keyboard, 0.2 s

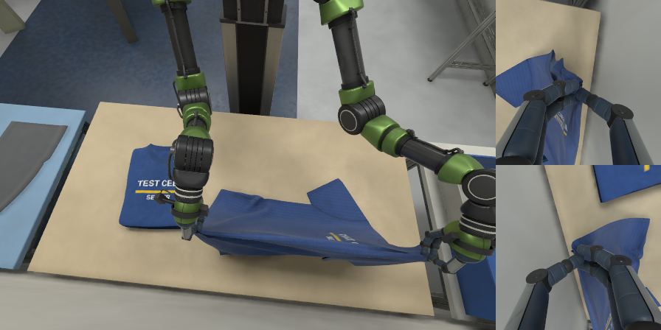R -139 636 89, -6 96 -26, 21 27 94, 0, tips 0 0 140, 12 7 145, -12 3 143. L 479 638 18, -3 97 -26, -12 -26 -96, 0, tips 0 4 141, 12 -8 144, -12 -9 144. Base. Camera 942, 1 92 39, 100 -1 0

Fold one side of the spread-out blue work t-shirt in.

R> a1 r23 s6 k1 L> a1 r23 s7 k1
